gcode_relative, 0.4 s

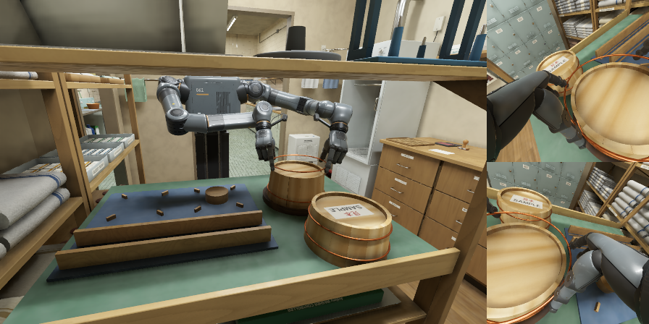R 510 187 948, 9 23 -97, 89 -46 -2, 73, tips 16 -18 119, 29 107 123, 6 36 72, -12 33 68. L 585 377 954, -9 -24 -97, -96 27 2, 71, tips 16 16 121, 29 -107 123, 6 -36 72, -12 -33 68. Base. Camera 1291 -102 1227, -93 21 -32, 21 98 1

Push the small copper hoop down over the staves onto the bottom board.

T1 G91 G1 X1.4 Y-2.6 Z-12.8 A-0.9 B1.0 C-0.2 S58.5
T2 G91 G1 X1.2 Y-2.6 Z-17.3 A-1.1 B0.6 C0.2 S55.6
